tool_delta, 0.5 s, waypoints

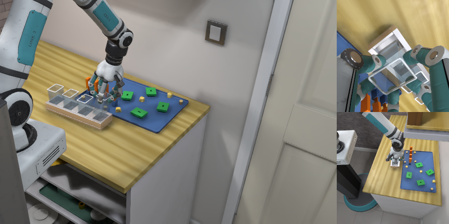R -185 764 1209, -24 97 -1, -87 -21 45, 40, tips 0 -30 147, 34 -11 146, 16 22 146, -15 22 146, -32 -10 146. Base. Camera 894, 4 56 83, 100 -8 0

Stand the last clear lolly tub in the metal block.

R500498511500500500485t500511495i486503495m501489497r499487496l512504495 B500500500
